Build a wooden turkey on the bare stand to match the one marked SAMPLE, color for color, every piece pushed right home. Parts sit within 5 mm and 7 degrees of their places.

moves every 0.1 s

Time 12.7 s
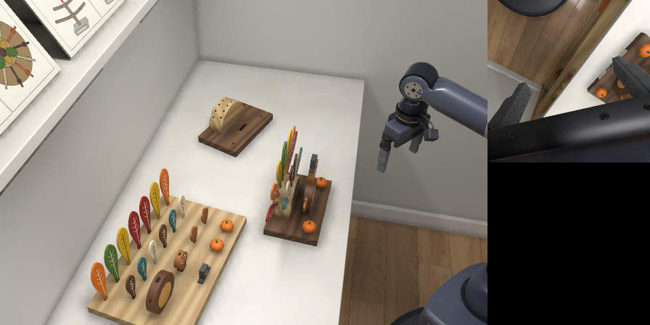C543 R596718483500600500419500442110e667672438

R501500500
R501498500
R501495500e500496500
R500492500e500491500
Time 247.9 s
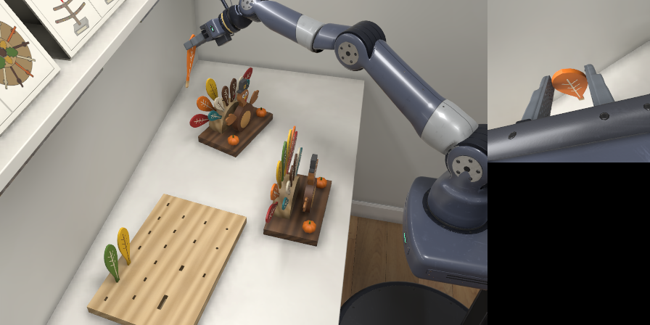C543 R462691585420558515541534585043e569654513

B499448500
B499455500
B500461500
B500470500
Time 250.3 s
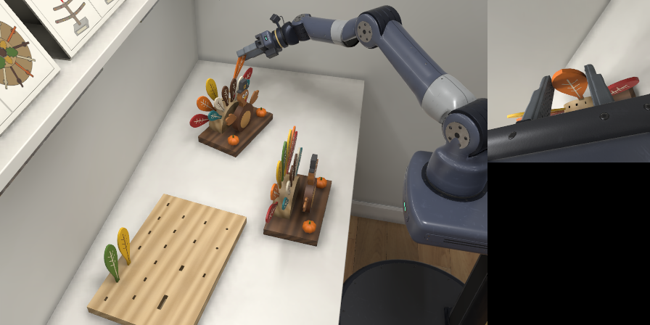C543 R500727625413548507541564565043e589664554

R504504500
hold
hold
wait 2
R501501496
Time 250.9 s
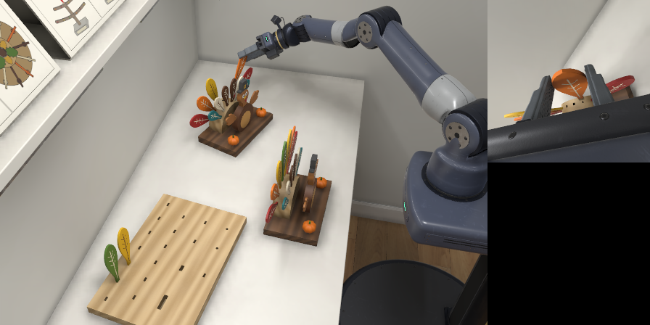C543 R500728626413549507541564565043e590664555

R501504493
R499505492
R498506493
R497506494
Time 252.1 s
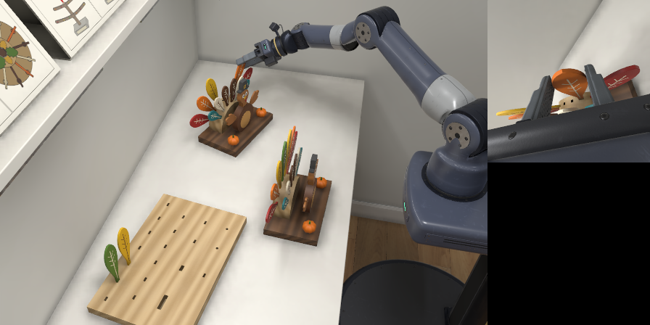C543 R498733622413549507541564565043e588664554

R497507493
R498506494
hold
R500501497
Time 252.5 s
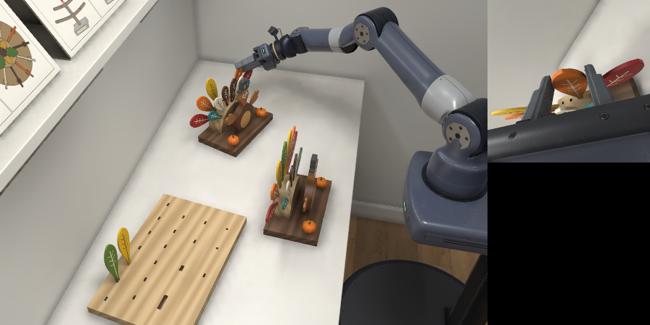C543 R498735620413548508541564565043e587664553

hold
hold
R500501498500500500510
R500500498500500500504
R500499499
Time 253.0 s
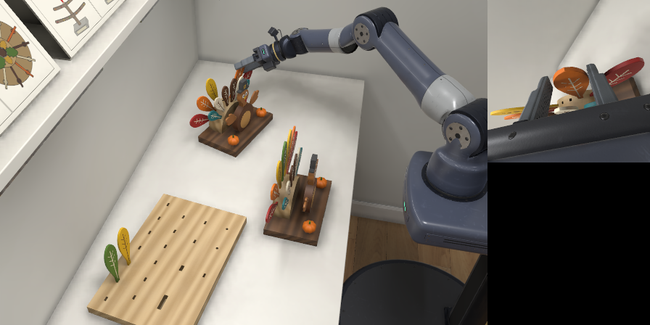C543 R497736620413548508541564565048e587664553

R502496501
R505491505
R507484509
R510477514
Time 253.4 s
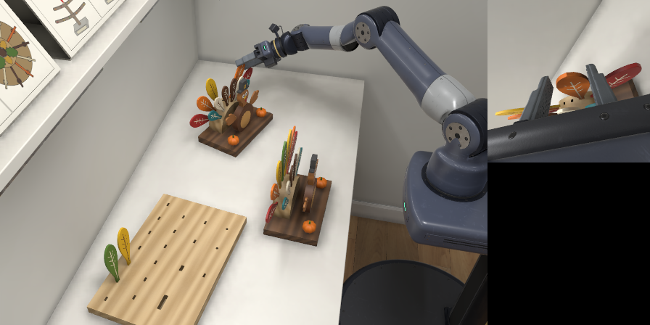C543 R499732622413548508541564565047e588663554

R512471517
R508463513503499499500
R501458505505498497500
R492463492506498497500
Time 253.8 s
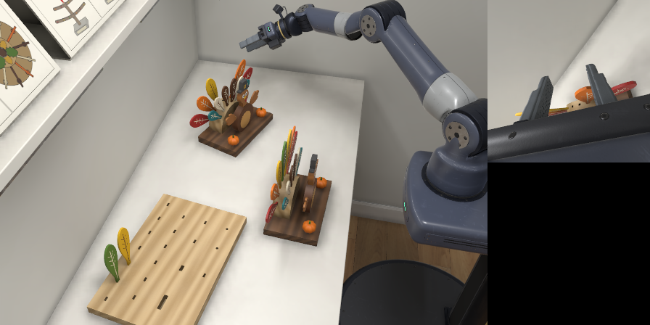C543 R502720627413549508541562567047e591658554

R485472483505498498500
R486484482503499498500
R491491487502500499500
R497496494
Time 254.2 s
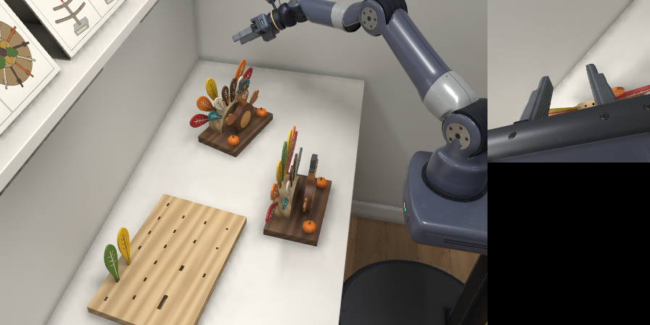C543 R496710621415552510542556571047e589651549

R499497498
hold
hold
B500502500
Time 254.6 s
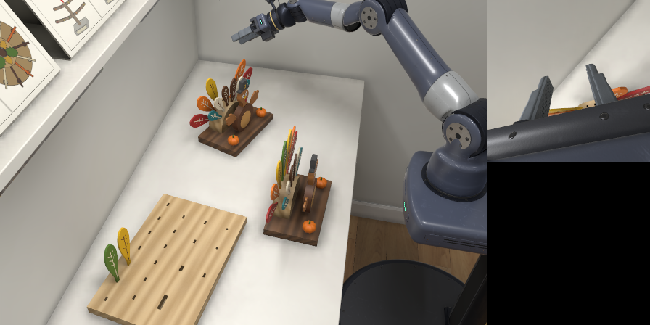C543 R496709621415552510542556571047e589650548

B500507500
B500514500
B500521500
B501528500
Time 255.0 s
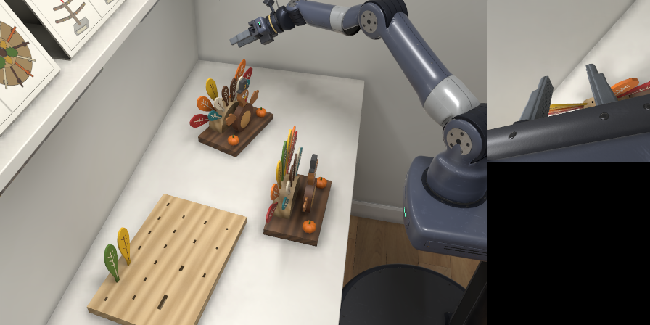C543 R494709614415552510542556571047e588650543

B501536500
B500542501
B500548501
B501553500
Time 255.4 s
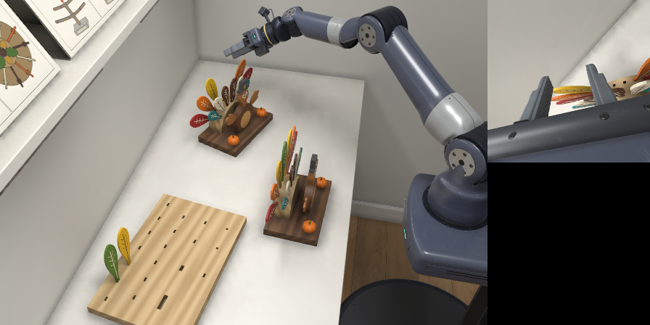C543 R489709596415552509542556571047e583650526

B501559500
B501563500
B501566500
R501499499 B501568501
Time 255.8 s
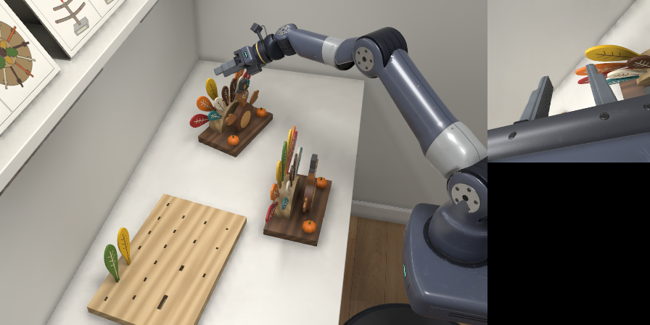C543 R483709569415552509542556572047e577650499

B501570501
B501572500
B501573500
B501571501
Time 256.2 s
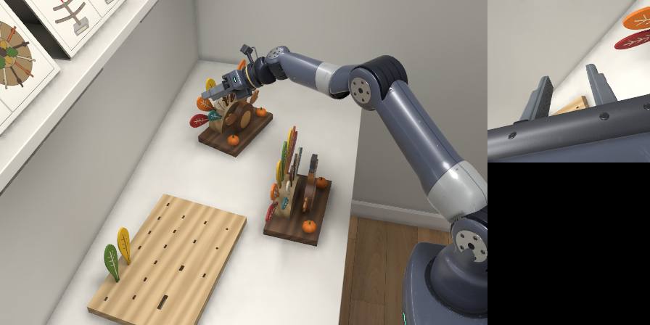C543 R475709538415552509542556572047e570650469

B501570501
B501568500
B500567500
B500563501
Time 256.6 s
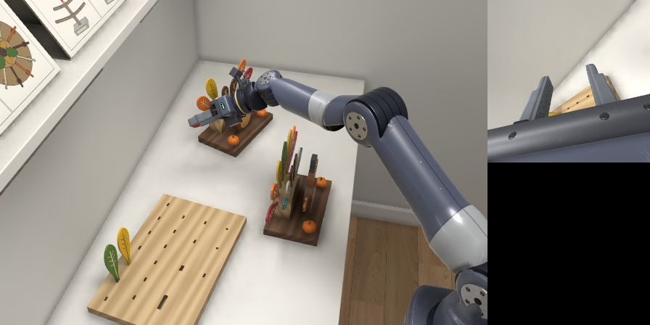C543 R469710513415552509542556572047e563650440

B501558501
B501553500
B501547500
B500541500
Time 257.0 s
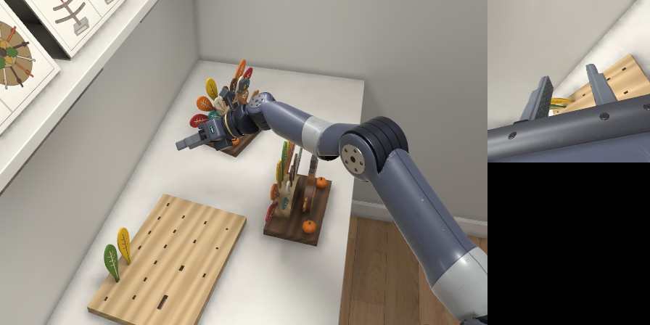C543 R463709489415552509542556572047e557650417

B500535500
B500529500
B501521500
B501514500
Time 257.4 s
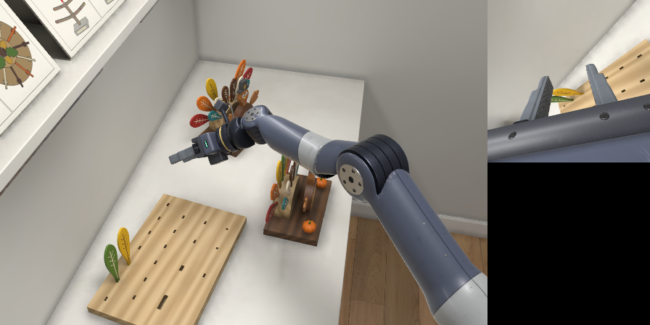C543 R460709476415552509542556572047e554650405

B500507500
hold
hold
hold
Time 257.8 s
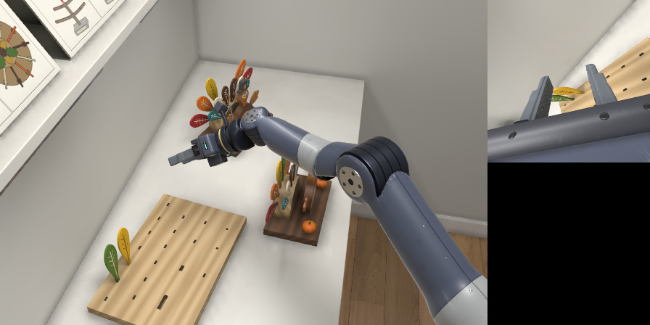C543 R460709475415552509542556572047e554650403

hold
R495502494502500499500
R488506488504499498500
R479511480508498496500
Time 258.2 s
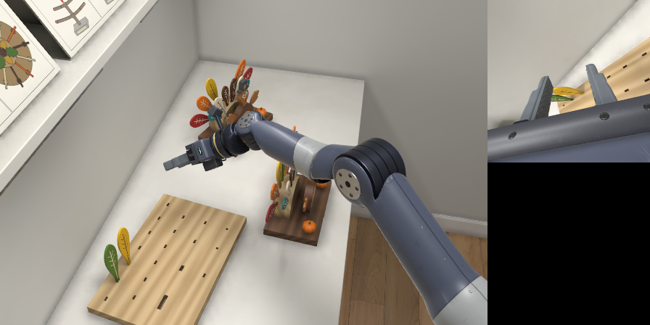C543 R457711473416553510542553573047e552650402

R473515475511497495500
R471516473513496493500
R472517473514496492500
R472516474515496493500
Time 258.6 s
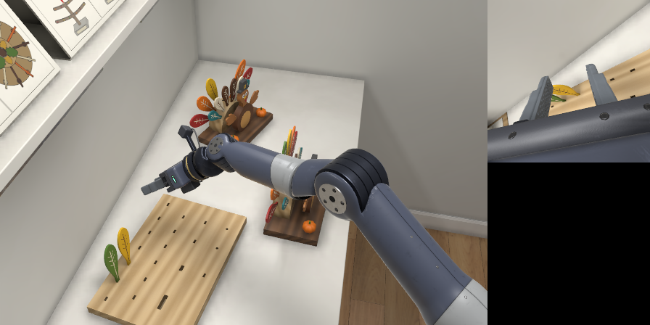C543 R443719461421559517542532585047e544651395

R472516475515496493500
R471517474515496492500
R472517474514496493500
R475516477511497494500
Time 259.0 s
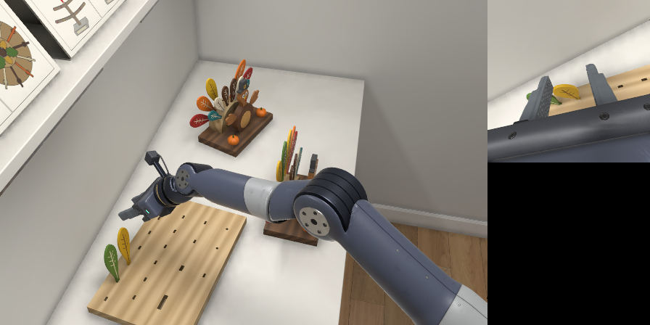C543 R431727451427563525538508592047e535654388

R480514481509498496500
R487510487506499498500
R493506492503499499500
R497503496501500499500
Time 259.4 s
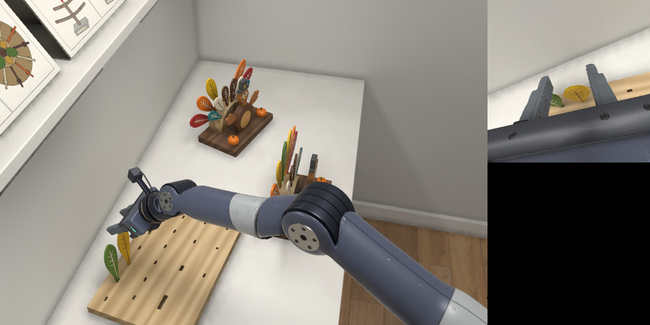C543 R425731446429564528537500593047e530659384

hold
hold
hold
R502508500
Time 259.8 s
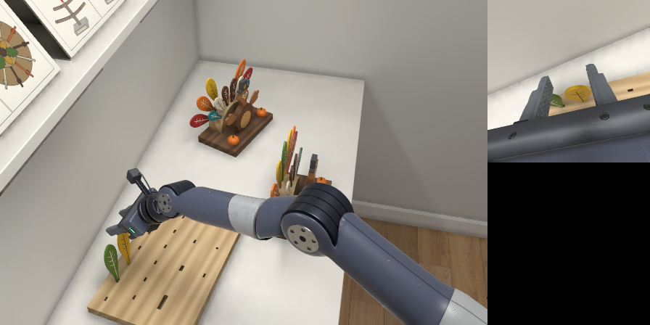C543 R425731446429564529537500593047e529659384

R503517500
R502523499
R502522499501500501500
R501518499
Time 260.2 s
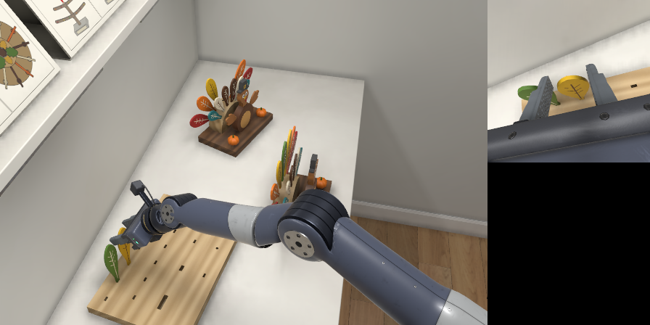C543 R425741446429564529537499593047e528664385

R501514500
R500508500
R501507500
hold
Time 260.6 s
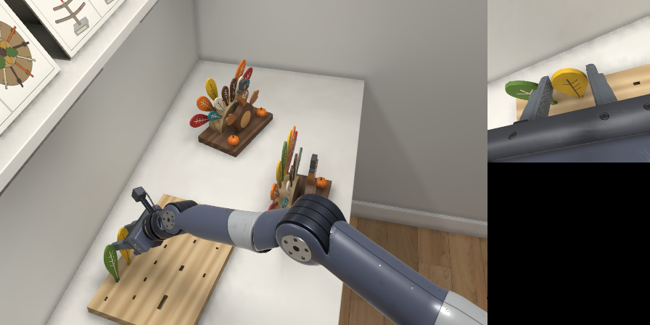C543 R425746446429564529537499593047e528667385

hold
hold
R501499499500500500485
hold
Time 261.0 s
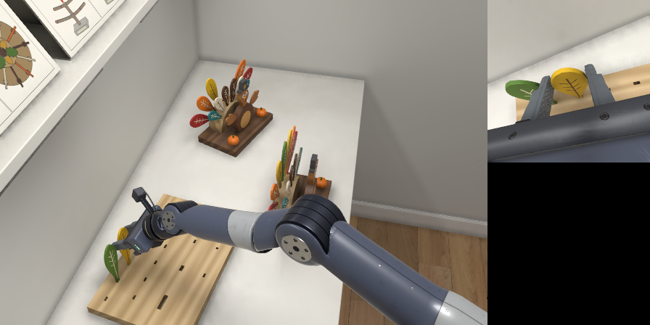C543 R425745446429564529537499593044e528667385

hold
hold
hold
hold
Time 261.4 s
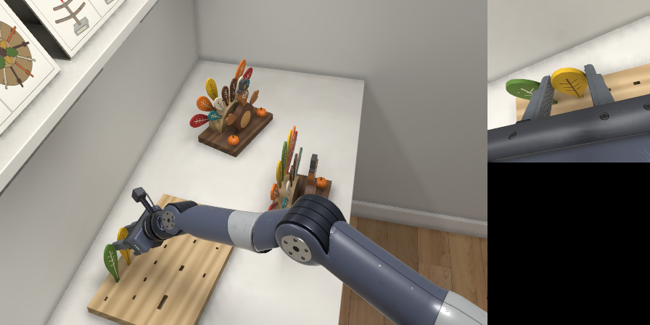C543 R425745446429564529537499593043e528667385

R500489500499500499500
R499479501499500498500
R499470501
R501468500
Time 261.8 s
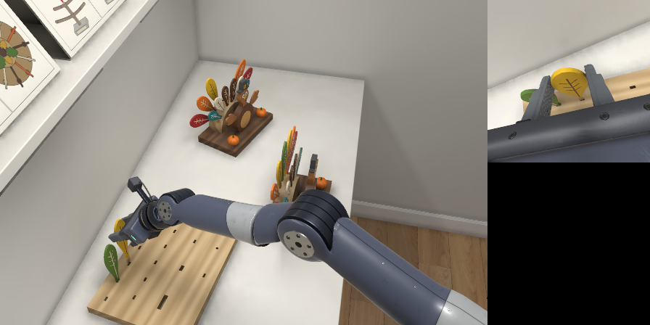C543 R425738446430565529537499593043e528664385

R502458501499501500500
R504452503498502501500
R507448507497502502500
R511449511496502502500
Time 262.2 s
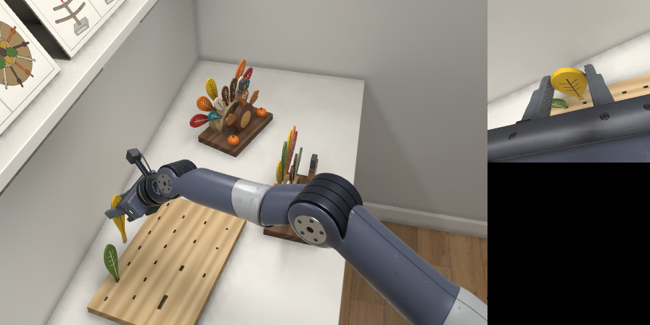C543 R427716448429565528540503592043e532653383

R515449517496502502500
R518453520496502502500
R521457524496502502500
R524459528496502502500
